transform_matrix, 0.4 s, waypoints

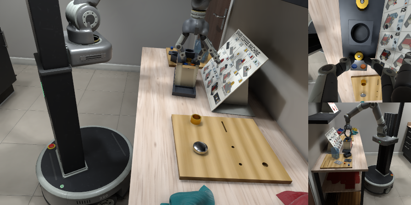R 449 -295 974, 0 0 -100, 79 -61 0, 27, tips 0 -27 176, 30 124 157, 0 23 178, -30 123 159. Base. Camera -189 -994 1329, 46 69 -55, 86 -51 8
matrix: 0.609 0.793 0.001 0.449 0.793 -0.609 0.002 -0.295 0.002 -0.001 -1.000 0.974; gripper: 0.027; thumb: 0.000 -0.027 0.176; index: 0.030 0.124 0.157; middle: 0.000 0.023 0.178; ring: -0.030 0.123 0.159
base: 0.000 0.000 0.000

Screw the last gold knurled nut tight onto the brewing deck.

matrix: 0.610 0.793 -0.001 0.462 0.793 -0.610 -0.003 -0.271 -0.003 0.001 -1.000 0.974; gripper: 0.026; thumb: 0.000 -0.024 0.175; index: 0.030 0.124 0.158; middle: 0.000 0.024 0.178; ring: -0.030 0.126 0.156
base: 0.000 0.000 -0.001
